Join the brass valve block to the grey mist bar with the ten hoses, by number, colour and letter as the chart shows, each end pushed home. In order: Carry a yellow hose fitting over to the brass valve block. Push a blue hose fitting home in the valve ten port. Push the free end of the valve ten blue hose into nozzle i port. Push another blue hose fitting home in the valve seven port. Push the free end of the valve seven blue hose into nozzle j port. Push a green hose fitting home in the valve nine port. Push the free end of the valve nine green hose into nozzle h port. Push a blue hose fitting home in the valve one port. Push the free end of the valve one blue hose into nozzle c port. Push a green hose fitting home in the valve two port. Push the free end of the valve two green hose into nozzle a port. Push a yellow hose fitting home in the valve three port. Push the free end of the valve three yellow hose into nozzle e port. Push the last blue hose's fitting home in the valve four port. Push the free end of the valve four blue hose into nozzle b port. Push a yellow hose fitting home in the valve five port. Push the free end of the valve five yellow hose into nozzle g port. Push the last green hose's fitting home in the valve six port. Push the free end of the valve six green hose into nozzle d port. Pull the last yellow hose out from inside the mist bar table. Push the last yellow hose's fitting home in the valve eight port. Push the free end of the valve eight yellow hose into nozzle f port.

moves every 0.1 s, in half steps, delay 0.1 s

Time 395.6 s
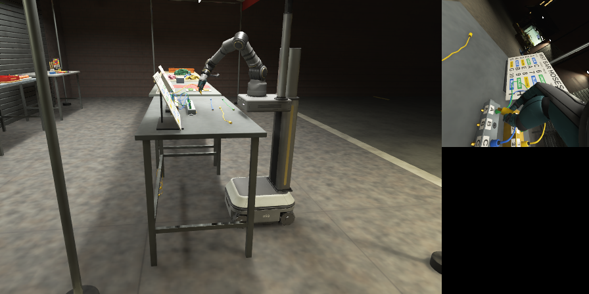C518 R464561738476597492469485406002t515529604i513550605m506538552e527482719

R407518607529478561500t501517493i503483493e424548547
R425564594526480556500t501519492i503481492e416566546
R448602577523484548500e417578542
R472616550515490533500e432574534
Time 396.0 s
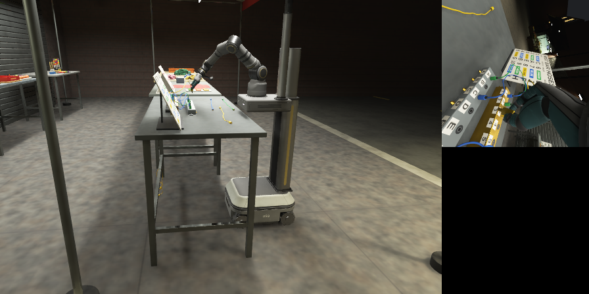C518 R446562756443582502487493401002t515530604i515550605m506538552e516489726

R490604529509494520500t503518493i498480491e450562525
R498576512e470544514
R501550504t509517493
Rt509512496i501487495
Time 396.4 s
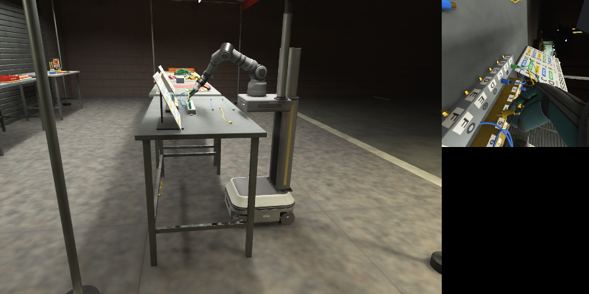C518 R442576762432573504492498400000t510531604i517549605m506538552e507499730

R500512500t506508498i501493498
hold
Rt499508497
Ri501492497
